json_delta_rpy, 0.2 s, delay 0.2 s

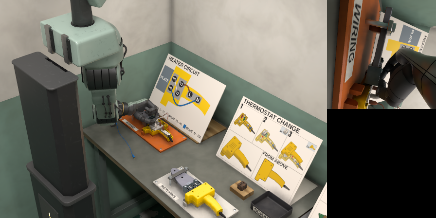R 592 322 64, 41 -82 -41, 91 39 13, 0, tips 21 44 129, 25 66 132, 8 54 76, -14 52 68. Camera -674 -1139 1396, 56 62 -55, 74 -67 -1

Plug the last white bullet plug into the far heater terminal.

{"arm": {"position": {"x": 0.3, "y": 0.6, "z": 0.8}, "thumb": {"thumb_x": -1.1, "thumb_y": -4.0, "thumb_z": 3.2}, "index": {"index_x": -1.4, "index_y": 5.0, "index_z": 4.5}}}
